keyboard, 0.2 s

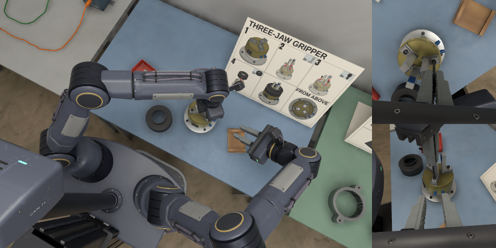R 179 827 196, -63 57 52, 63 0 77, 24. L 79 854 279, 1 100 0, 29 0 -96, 4. Base. Camera 1915, 0 96 26, 100 0 0

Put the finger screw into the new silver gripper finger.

L> d1 e24 x4
